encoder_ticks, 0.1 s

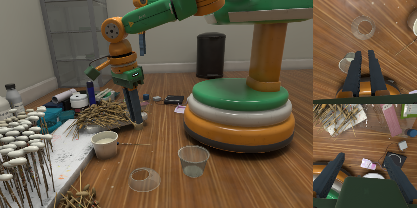R joints 74 49 -75 90 79 -93 39, 397 -227 325, 0 -1 -100, 0 -100 1, 80. L joints 49 51 -62 62 77 -80 49, 360 312 207, -12 -10 -99, 69 -73 -1, 13. Torso joints 229. Camera 268 829 428, 7 -94 -33, -100 -6 -4
2890,2611,1195,3068,2949,993,2487,80,2606,2630,1344,2757,2928,1139,2610,13,229

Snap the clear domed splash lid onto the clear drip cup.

2889,2609,1195,3065,2948,994,2486,80,2605,2632,1344,2761,2929,1139,2612,13,225
